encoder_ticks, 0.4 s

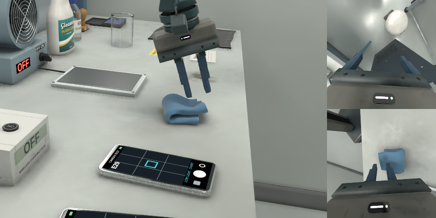R joints -36 87 91 99 -69 118, 314 -630 59, -26 19 -95, 80 -51 -32, 26. L joints 44 0 62 0 -107 0, 724 239 96, 0 0 -100, 0 100 0, 110. Torso joints 850. Camera 771 -126 314, -55 -73 -41, -81 58 7
1635,3042,3078,3169,1260,3387,26,2553,2049,2758,2048,833,2048,110,850

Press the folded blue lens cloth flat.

1854,2900,3049,3024,1047,3400,26,2554,2049,2757,2048,833,2048,110,849
